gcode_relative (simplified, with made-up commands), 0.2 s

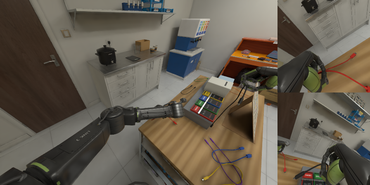R 490 -458 382, 21 34 -92, 82 46 35, 0, tips 17 38 106, 21 50 107, 6 44 63, -10 43 56, -22 42 51. L 518 -119 95, 11 -11 -99, -73 -69 0, 0, tips 18 -37 106, 20 -50 108, 6 -45 62, -10 -43 56, -22 -41 51. Base. Head 4 39. Camera 109 1 631, 77 5 -63, 7 -100 0

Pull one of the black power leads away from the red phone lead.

T1 G91 G1 X9.3 Y-9.0 Z0.4 A0.2 B0.0 C-1.3 S0.0
T2 G91 G1 X12.3 Y-4.0 Z17.8 A-0.4 B0.1 C-3.2 S0.0
